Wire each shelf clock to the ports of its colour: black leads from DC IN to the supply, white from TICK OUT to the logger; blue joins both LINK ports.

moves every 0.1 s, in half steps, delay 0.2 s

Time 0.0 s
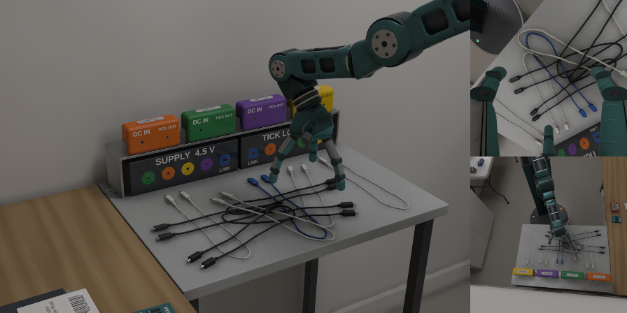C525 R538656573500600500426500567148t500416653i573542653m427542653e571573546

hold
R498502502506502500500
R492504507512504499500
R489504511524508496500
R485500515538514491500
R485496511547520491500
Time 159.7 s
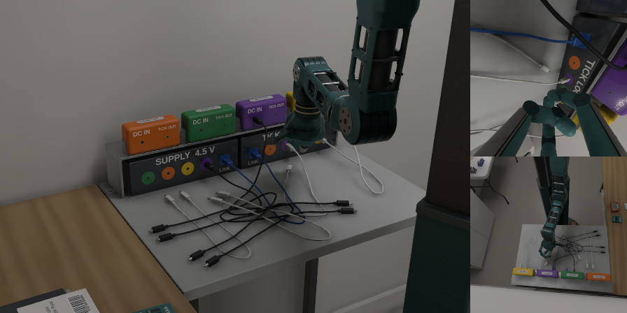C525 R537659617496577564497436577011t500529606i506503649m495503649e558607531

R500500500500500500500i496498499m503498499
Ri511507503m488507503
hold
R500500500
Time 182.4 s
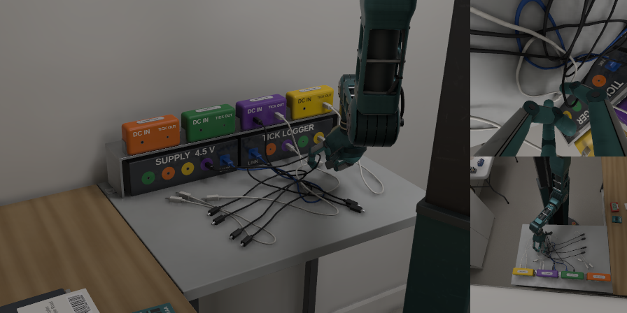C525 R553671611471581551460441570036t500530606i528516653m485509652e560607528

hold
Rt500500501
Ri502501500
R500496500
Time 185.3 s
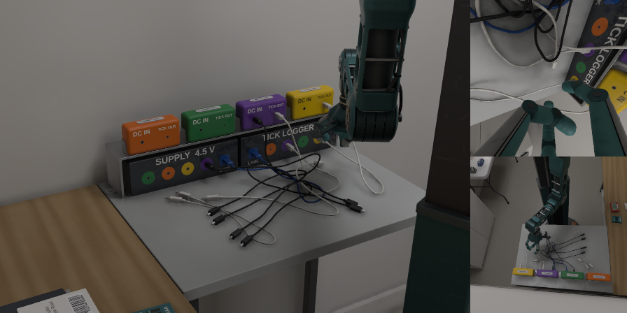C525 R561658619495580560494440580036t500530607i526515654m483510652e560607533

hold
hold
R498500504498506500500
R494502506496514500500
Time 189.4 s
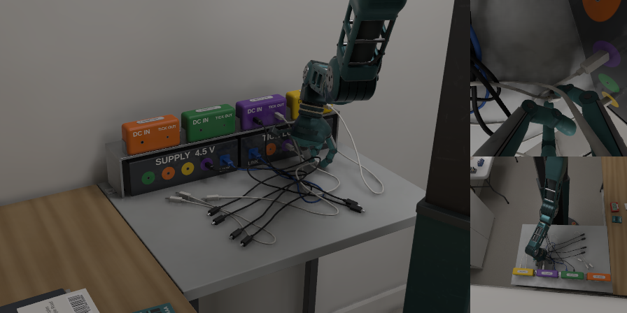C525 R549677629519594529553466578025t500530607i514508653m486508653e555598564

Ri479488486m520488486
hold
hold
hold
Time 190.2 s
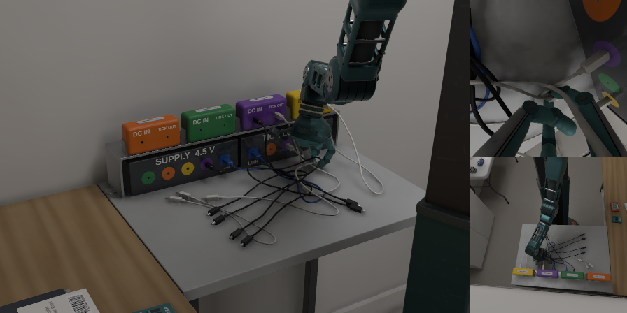C525 R549676629519594530550465579020t500530607i512507652m489506652e555599562

R503466488516460497500
R506474496516454497500
R508484503518450497500
R511492507518448497500
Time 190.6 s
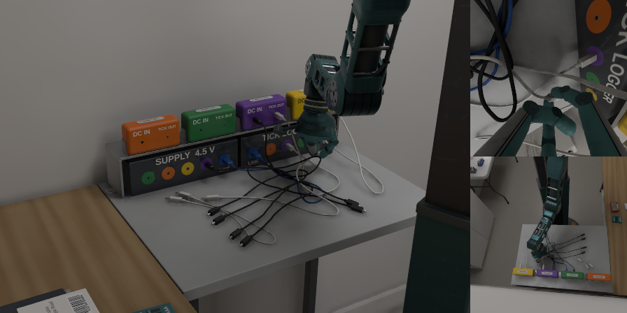C525 R549669627510589544526455585020t500530607i512507652m489506652e556603552

R513498507518448497500
R510500505518450497500
R507504508518452499500
R501506516518458499500
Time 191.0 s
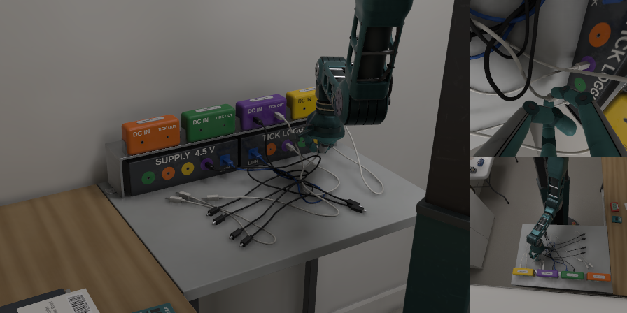C525 R551668629496584555498445584020t500530606i512507652m489506652e558605547

R500508526514464501500
R494510532512468501500
R492510537510472501500
R492510535508476501500
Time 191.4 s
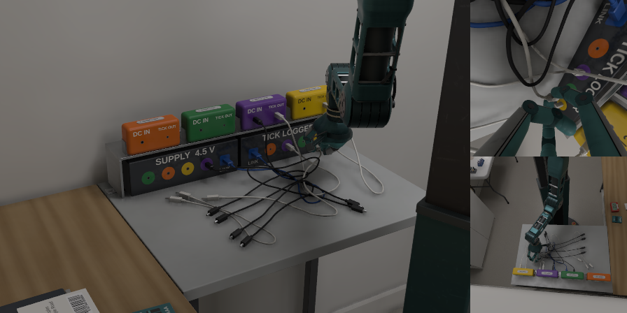C525 R551670634477576560473436571020t500530607i512507652m489506652e560605546

R494508528506480504500
R497504516504488502500
R498500506
hold
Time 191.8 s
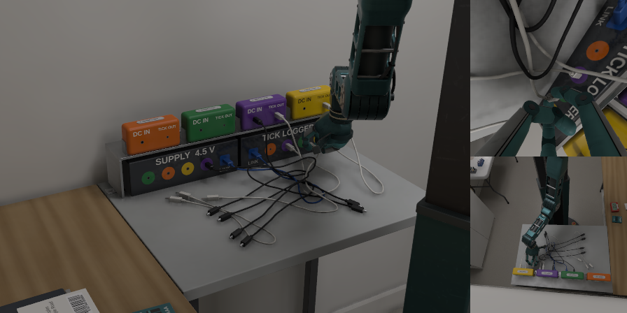C525 R549671640467573560464432564020t500530607i512507652m489506652e560603552

R500500500500500500500
hold
R500500500
hold
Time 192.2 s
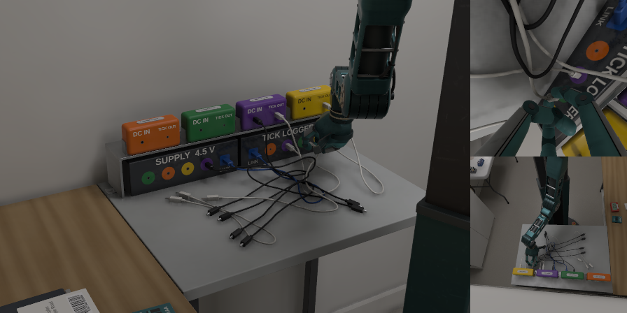C525 R549671640467573560464432563020t500530606i512507652m489506652e560603552

hold
hold
R500502502500494500500
R500502504502488502500
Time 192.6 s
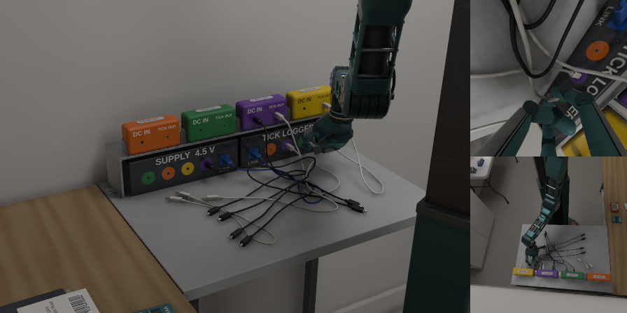C525 R549671640467573560464432563020t500530607i512507652m489506652e560603552

R498502506502486502500
R498502506500486502500
R499502508500492500500
R497500510
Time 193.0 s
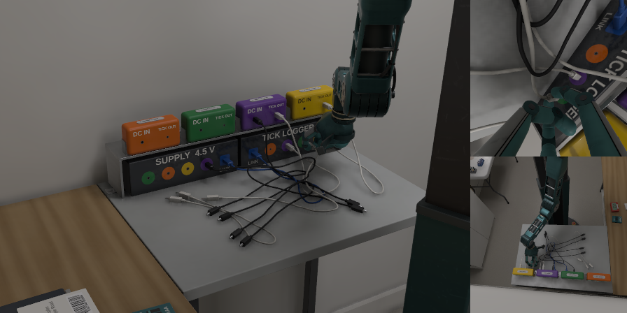C525 R548672640461572557460431560020t500530607i512507652m489506652e561603553

hold
hold
hold
R498500502
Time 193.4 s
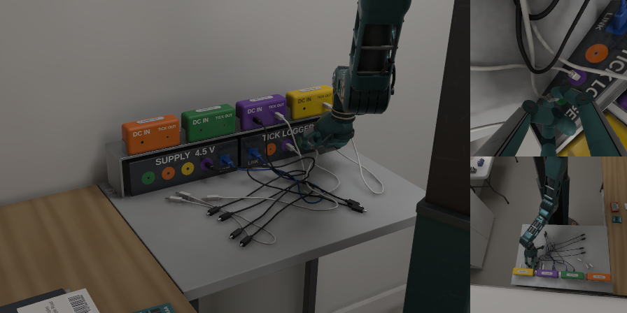C525 R548672642460572557458431559020t500530607i512507652m489506652e561602556

R496500506
R497498508
R497498508
R495500510
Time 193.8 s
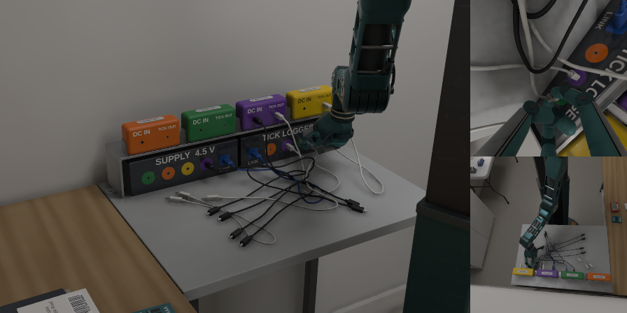C525 R547672643460572557458431559020t500530607i512507652m489506652e561602557

R491500515
R489498519
R489498521
R489500521
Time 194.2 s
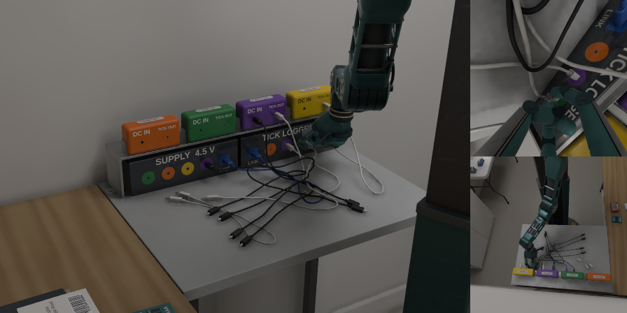C525 R547672644460573556458431559020t500530606i512507652m490506651e561601559

R488498523
hold
R489496521t500500499
hold
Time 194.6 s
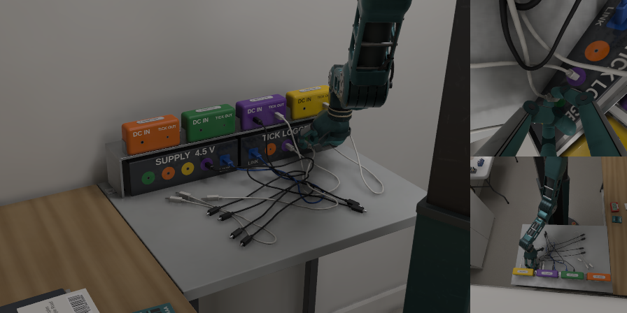C525 R546672645461573556458432560020t500530607i512507652m490506651e560600560

hold
R495496512
R498496504
R498498504t500500501
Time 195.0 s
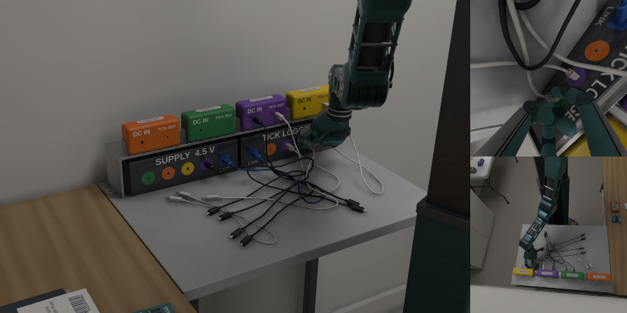C525 R546672645461573556458432560020t500530606i512507652m490506651e560600560

R498498504
hold
hold
Ri498499498m501499498
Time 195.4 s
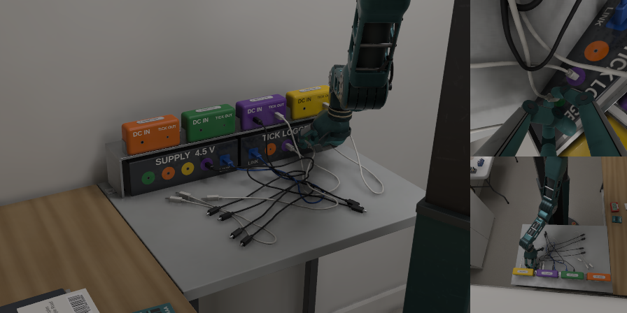C525 R546672644460573556458431559020t500530606i512507652m490506651e561601559

Rt500500499i507504499m490506499
Ri510506499
Ri510506499m490506498
Ri504502501m497502501
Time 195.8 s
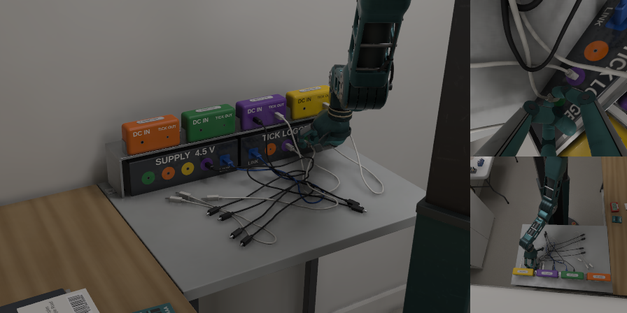C525 R546672645460572556458431559025t500530606i515509652m486508650e561601559

Ri497498501m502499502
Rt500500501i494497501m504498503
Rm504498502
Ri497498500m503498501
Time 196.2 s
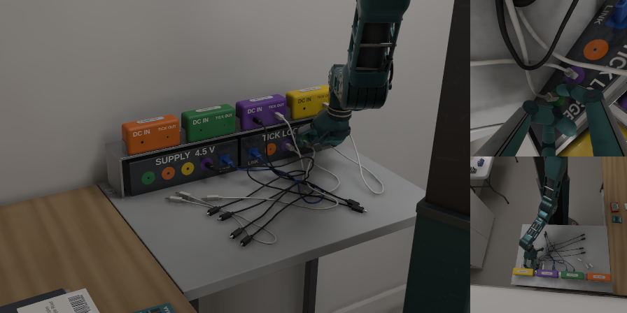C525 R546672645460572557458431559033t500530606i520512652m481511651e560601559

hold
hold
R502500496500502500500
R503500490500504500500
R505500488498506498500
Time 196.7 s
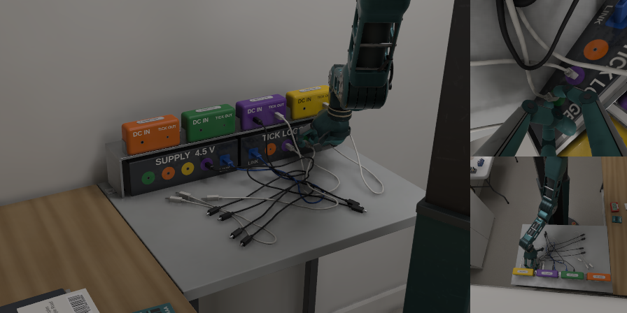C525 R546672645460572557458431559027t500530607i516509652m485509653e561601559

R503500488498508498500
R503500488498508500500
R503502488498506500500
R505500490498506498500
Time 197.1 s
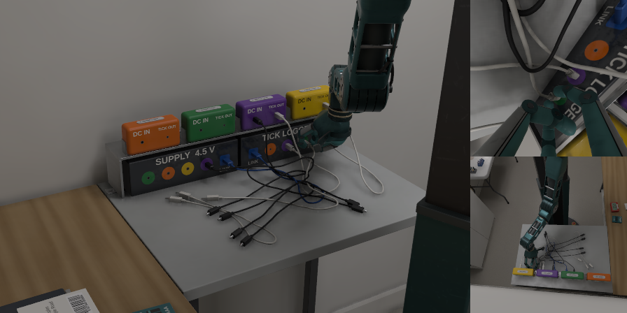C525 R547672643464573558461432562027t500530607i516509652m485509653e560602556

R503500490498506498500
R501500492
hold
hold
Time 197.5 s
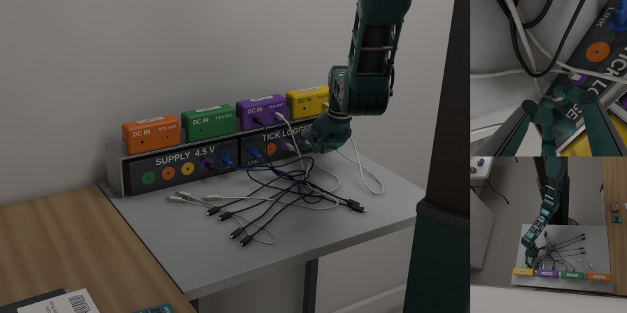C525 R548672640467574558463433564027t500530607i516509652m485509653e560603554

hold
Ri491495500m508495500
Ri479488487m521488487
Ri479488487
